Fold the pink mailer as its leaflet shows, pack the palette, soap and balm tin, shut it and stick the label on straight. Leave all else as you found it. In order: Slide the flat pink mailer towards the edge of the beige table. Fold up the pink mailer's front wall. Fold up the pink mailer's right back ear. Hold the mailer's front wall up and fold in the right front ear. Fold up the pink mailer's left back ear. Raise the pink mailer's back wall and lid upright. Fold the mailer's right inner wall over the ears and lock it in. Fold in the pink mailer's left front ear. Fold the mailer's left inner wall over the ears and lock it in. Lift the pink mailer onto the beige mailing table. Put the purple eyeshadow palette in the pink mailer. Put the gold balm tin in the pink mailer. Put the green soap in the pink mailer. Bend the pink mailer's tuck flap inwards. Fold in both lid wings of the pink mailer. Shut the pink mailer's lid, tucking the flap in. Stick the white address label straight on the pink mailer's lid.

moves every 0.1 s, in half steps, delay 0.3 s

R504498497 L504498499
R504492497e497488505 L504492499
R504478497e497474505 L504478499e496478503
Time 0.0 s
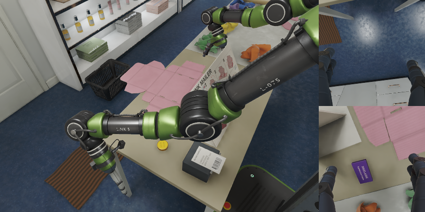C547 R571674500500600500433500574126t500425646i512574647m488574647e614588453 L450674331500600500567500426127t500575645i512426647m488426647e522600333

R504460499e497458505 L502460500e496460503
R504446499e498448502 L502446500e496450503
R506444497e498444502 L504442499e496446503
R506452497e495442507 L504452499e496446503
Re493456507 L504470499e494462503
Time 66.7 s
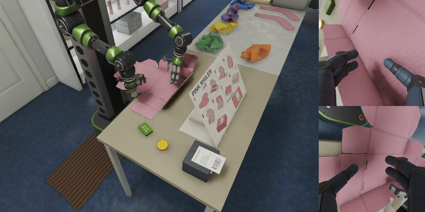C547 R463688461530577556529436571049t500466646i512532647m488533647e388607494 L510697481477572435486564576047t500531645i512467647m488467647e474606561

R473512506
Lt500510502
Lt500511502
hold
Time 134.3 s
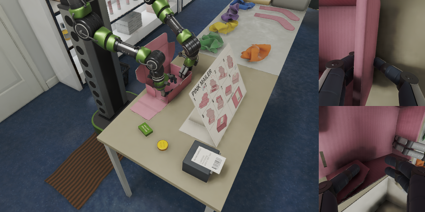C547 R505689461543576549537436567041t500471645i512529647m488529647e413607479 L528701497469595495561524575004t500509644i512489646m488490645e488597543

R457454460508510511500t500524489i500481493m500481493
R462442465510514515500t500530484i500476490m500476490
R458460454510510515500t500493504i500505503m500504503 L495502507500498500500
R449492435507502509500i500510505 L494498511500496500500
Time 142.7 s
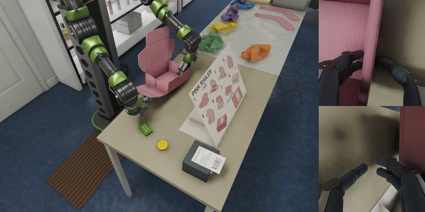C547 R475692431539566565538425554015t500484646i512515647m488515646e413606467 L526700503466593486554531578035t500524644i512473647m488471647e483602552

R500490502 L505500495519500481500t500498500m500499500
R500490502 L502510500t500495500m500503501
R500490502500498502500 L500516502m500505501
R501490504 L499520504500500500500t500497500m500507502
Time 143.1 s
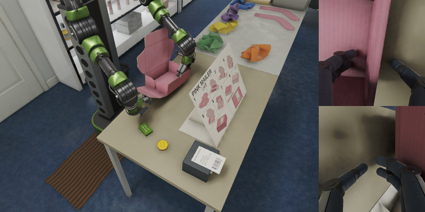C547 R475692431539566565538425554015t500484646i512515647m488515646e413606467 L527699502481598502557509582067t500543645i512464646m488454644e482600546

R503490504498498502500m500501500 Lm500509502
R503492504498498502500 Lm500511502
R500494502 Lm500512502
Lm500513502
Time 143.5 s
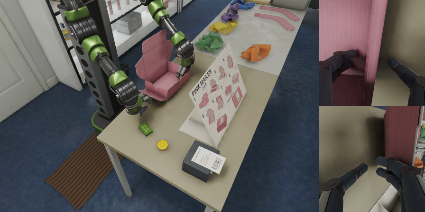C547 R475690431537566565538425554015t500484646i512516647m488515646e413606467 L527701501485599506557503582062t500538645i512464646m488454645e484598543

Rm500502501 Lm500514501
Lm500516501
Lm500517500
R503500504t500496500i500504500m500506500 Lm500518500
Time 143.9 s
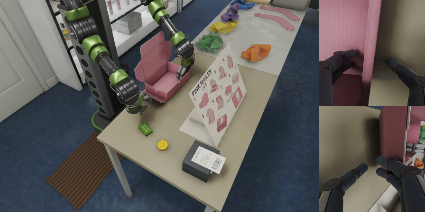C547 R475689431536567565539426555015t500484646i512516647m488515646e413606467 L527701501485599505558505581060t500537645i512464646m488457647e484598543

R505502509504500497500t500487500i500512500m500515500 L502512510m500519499
R509506517507500495500t500480500i500520500m500526499 L502514510m500520499
R512508522511502492500t500481500i500519500m500529498 L500516510m500519499
R512510524511502492500m500525497 Lm500518499
R512510526511502492500m500517497
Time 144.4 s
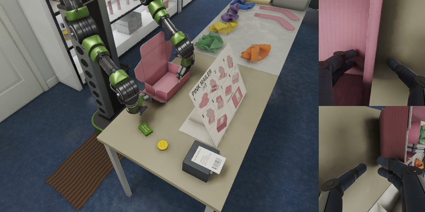C547 R475690431536566566538425554024t500479646i512520647m488520647e413606467 L527701501485599504558505581059t500537645i512464646m488459647e484598543

R512508526511502492500 Lm500518499
R514506528509502493500t500499500m500504500
R517504532507500495500i500501500m500499501 Lm500519499
R521500533m500496502
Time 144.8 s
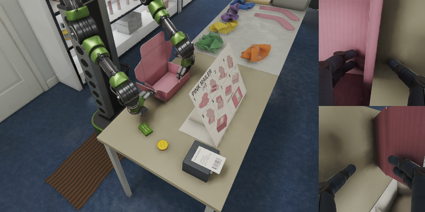C547 R477691435539560569535420549065t500461646i512538647m488548645e414606466 L528701500485599504558506581058t500537645i512464646m488462646e484598542

R524494535m500494502
R526488536m500494502 Lt500499501
R526486536498500502500m500494501 Lm500520500
R526482534494500503500m500495501
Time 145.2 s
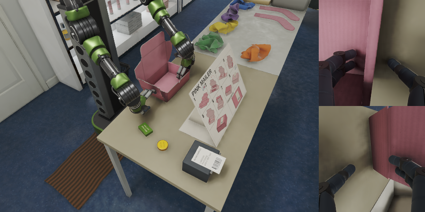C547 R480692440542555572533417545066t500460646i512539647m488549645e414606466 L528701500485599504558506581058t500537645i512464646m488462646e484598542

R525482533491500505500m500496501
R519480529484500513500m500497501
R514482526476500518500m500498500 Lm500516499
R512490522469500523500
